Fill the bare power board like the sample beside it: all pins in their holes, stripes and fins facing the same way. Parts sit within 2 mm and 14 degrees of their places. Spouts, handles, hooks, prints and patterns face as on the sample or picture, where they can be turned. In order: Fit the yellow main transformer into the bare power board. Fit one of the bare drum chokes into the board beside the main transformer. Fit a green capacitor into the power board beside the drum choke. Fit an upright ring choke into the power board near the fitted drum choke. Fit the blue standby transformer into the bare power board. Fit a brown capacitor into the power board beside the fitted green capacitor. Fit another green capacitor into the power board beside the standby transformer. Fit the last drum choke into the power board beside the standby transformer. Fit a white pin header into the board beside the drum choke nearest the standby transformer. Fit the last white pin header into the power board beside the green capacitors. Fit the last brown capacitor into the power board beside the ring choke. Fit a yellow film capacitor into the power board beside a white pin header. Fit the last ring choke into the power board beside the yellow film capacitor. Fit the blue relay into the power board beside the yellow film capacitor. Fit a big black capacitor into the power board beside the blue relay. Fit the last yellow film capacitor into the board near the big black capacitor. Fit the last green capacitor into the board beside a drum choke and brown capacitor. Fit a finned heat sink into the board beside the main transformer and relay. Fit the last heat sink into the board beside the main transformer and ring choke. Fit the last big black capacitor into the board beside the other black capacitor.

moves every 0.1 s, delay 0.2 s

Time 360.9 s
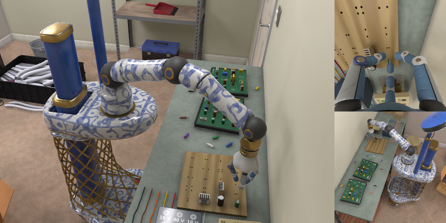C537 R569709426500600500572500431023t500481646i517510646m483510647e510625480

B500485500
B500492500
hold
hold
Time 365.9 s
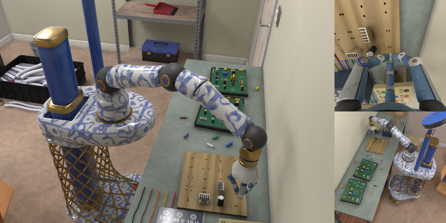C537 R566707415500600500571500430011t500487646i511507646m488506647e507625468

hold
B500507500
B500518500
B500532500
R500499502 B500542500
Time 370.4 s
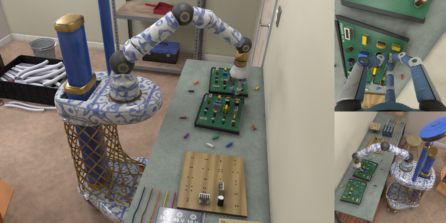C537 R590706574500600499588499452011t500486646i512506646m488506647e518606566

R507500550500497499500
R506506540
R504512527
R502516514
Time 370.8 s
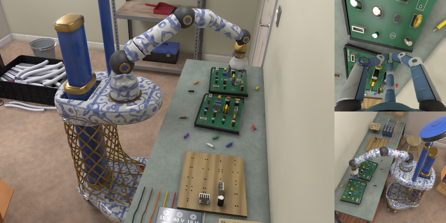C537 R594706596500600499590499456011t500487646i512506646m488506647e520614577

R501517505
R500513500
R500509499
hold
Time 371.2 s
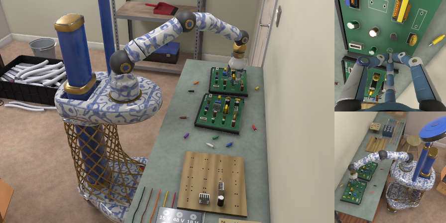C537 R595712604501600499590499456011t500486646i512506646m488506647e522620581

R500501500
hold
hold
hold
R499500499
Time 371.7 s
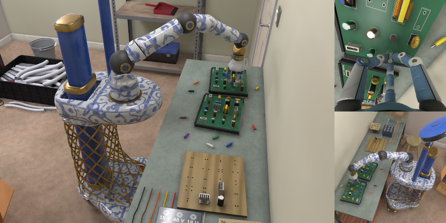C537 R595715604501600499590499456011t500486646i512506646m488506647e523621581

R498502498500500501500
R499504499
R500505500
R500505500
R499505499
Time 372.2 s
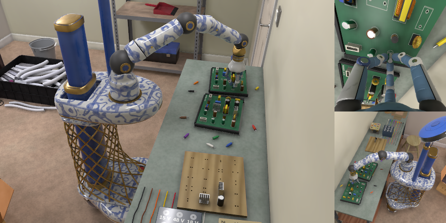C537 R594716604500600499590500456011t500486646i512506646m488506647e523621580

R499505499
R500505500
R500505500
R500504500
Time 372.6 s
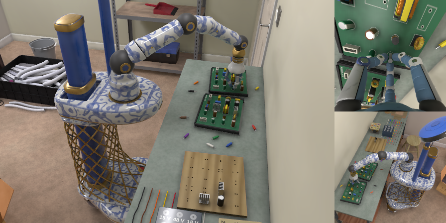C537 R594718604500600499590500456010t500487646i512506646m488506647e523622581

R500500500
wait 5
Ri493495496
Rt500503499i497498499m504497498
Rt500499500i500501500m499500500
Ri501501500
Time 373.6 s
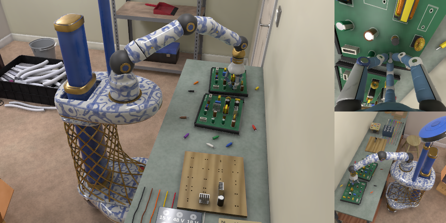C537 R594719604500600499590500456012t500486646i512507647m488507647e524623581

Rt500498500i501501500m499501500
Rt500498500i502501500m498501500
Rt500497500i502501500
Rt500499500i502501500m497502500
Rt500499500i502501500
Rt500499500
hold
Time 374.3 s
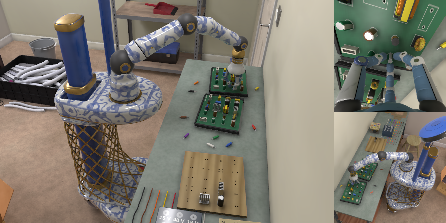C537 R594719604500600499590500456018t500483646i515508647m485508647e524623581

hold
R500499500
R500495500
R500491500
R500485499
R499480497500501500500t500497500i503502500m498502500
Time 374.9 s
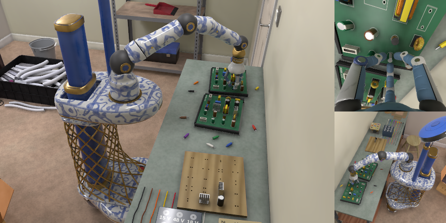C537 R594718604500600499590500456021t500482646i516509647m484509647e524623581

R495476487500505500500t500496500i504502500m497502500
R491477474500510500500m497502500
R487483459500513500500
R484490450500514501500
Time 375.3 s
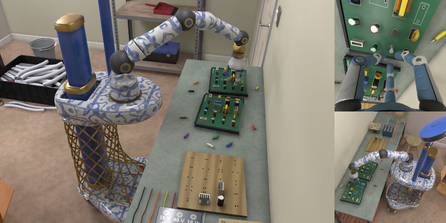C537 R593709600500600499588499452027t500479646i519511647m482511647e521617579

R482495448500513501500
R482497447500513500500
R482498446500513500500
R482499446500514501500
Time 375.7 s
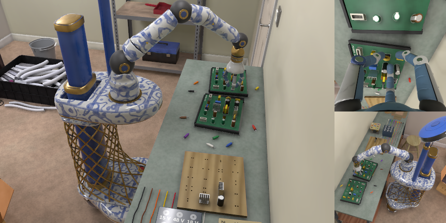C537 R586706580500600499577500436029t500478646i520511647m480511647e516605571

R483499447500514501500
R482500446500513500500
R482500446500513500500
R482500447499513500500
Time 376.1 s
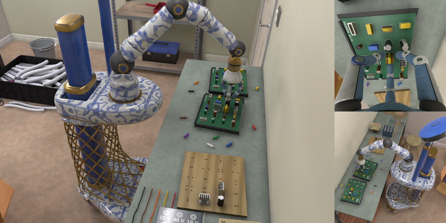C537 R579705558500600500563500422029t500478646i520511647m480511647e512598562

R483500448499513501500
R483499447500514501500
R482500446500514500500
R482499446500513500500
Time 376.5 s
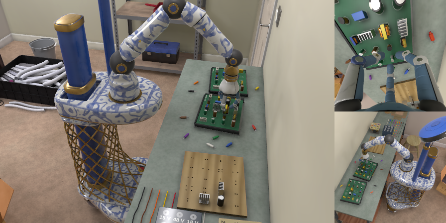C537 R572705535500600500547500412029t500478646i520511647m480511647e509594553

R482499447500513500500
R483500447499513500500
R483500447499513500500
R483500447500513500500
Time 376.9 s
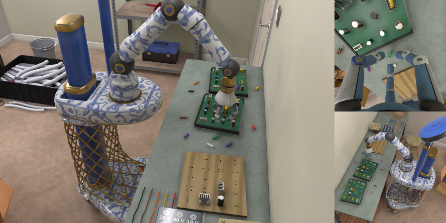C537 R564705513500600500529500404029t500478646i520511647m480511647e507593544

R482500446500514500500
R482500447500514501500
R483499447499513500500
R483500447499513500500
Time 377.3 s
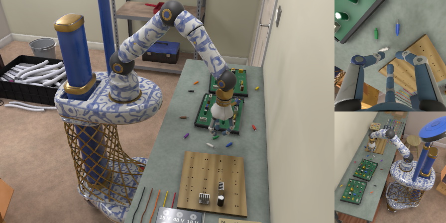C537 R557705490500600500510500400029t500478646i520511647m480511647e507594534

R482500447500513500500
R482500447500513500500
R482500447499513500500
R483500447499514500500
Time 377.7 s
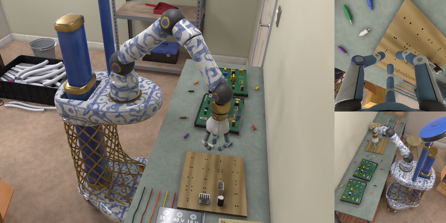C537 R549705468500600501490501400029t500478646i520511647m480511647e507598523

R483500446500514500500
R482501446500513500500
R483503448499513500500
R483504450499513500500
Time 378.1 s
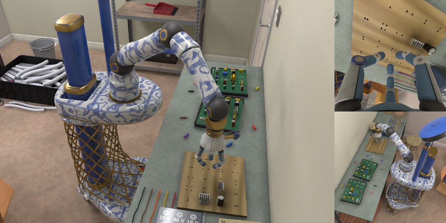C537 R542705445499600501471501404029t500478646i520511647m480511647e506606511

R485506456499513500500
R488509463499514500500
R492511475499514500500
R496512485499513499500
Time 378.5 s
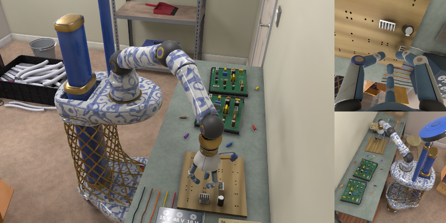C537 R535708426499600501453500412029t500478646i520511647m480511647e504618497

R498510494499511499500
R499507498499510500500
R500504500
R500502500500502500500
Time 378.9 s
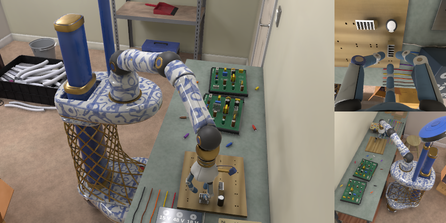C537 R533712420500600500438500421029t500478646i520511647m480511647e503625492

hold
hold
hold
R502500500
R503500500
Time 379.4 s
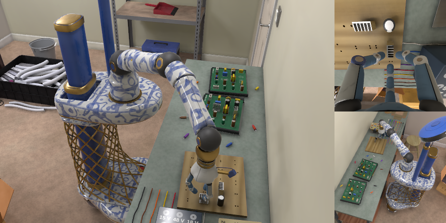C537 R533713420500600500435500424029t500478646i520511647m480511647e503626492

R503503500
R502506500
R501507500
R500507500
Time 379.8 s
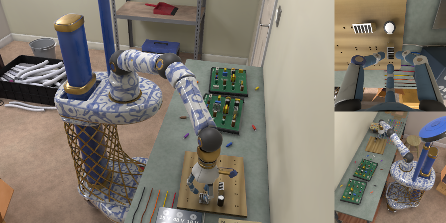C537 R534714420499600500435500424029t500478646i520511647m480511647e504627491

R499508500
R500508500
R500506500
R500504500
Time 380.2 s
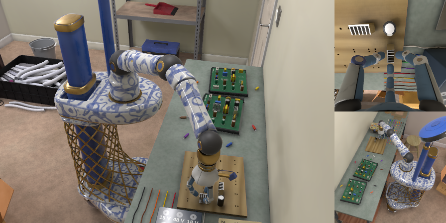C537 R534717420500600500435500424029t500478646i520511647m480511647e504629491

hold
hold
Rt500502500i497499500m503498500
Rt500504500i495498500m505497500
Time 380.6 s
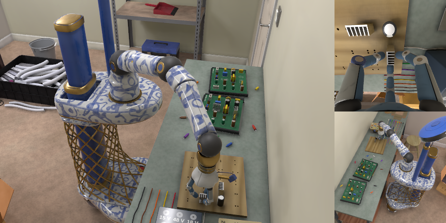C537 R534719420500600500435500424029t500478646i520511647m480511647e504630491

R500500500t500504500i495498500
Rt500504501i495497500m505497500
Rt500504501i495497500m505497500
Rt500501500i499499499m502499499
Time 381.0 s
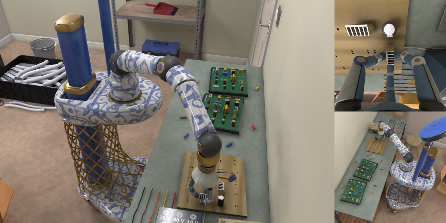C537 R534719420500600500435500424020t500482646i516509647m485509647e504630491

Rt500504497i494496496m506497496
Rt500508496i489493494m510494494
Rt500510495i487492493m512493493
Rm511494494
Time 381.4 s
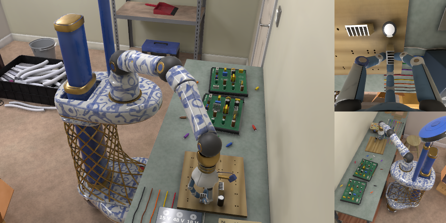C537 R534719420500600500435500424018t500483647i515509647m486508647e504630491

Ri490492494m510495495
hold
hold
R500497500i491491494
R500494500
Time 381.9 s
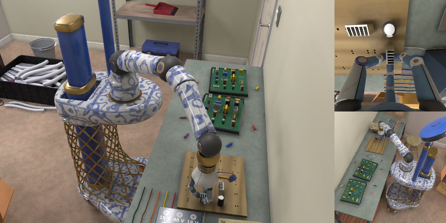C537 R534719420500600500435500424014t500483646i512509646m488507645e504630491

R500490500
R500486501
R500479500
R500473503i491490494m508496496
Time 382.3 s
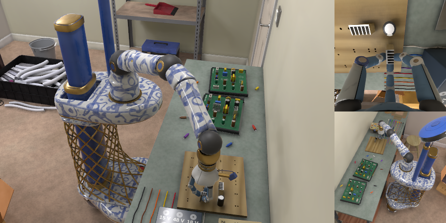C537 R534716420500600500435500424014t500483646i513509646m488506645e504628491

R503472516
R508476532
R512483548500500499500
R513490558
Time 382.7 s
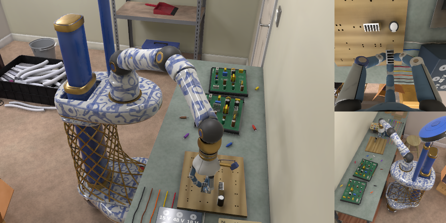C537 R535705424500600500435500424014t500483646i513508646m488506645e504621494

R514494564
R515496566
R515497565t500510495i491489493
R515498564e502480541
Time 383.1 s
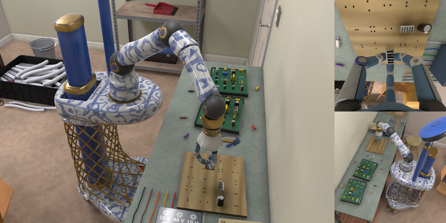C537 R540702445501600499435500424014t500483646i513508646m488506645e506605511

R515499564
R516499565501500500500
R515498564m507496497
R515499563
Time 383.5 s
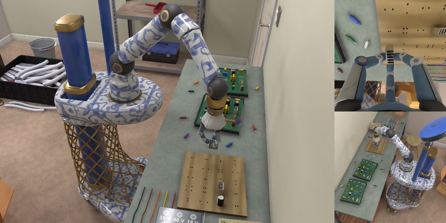C537 R548701475501600499435500424014t500483646i514508646m489506645e506595529

R515499564
R515499564501500500500
R515498564
R515498564
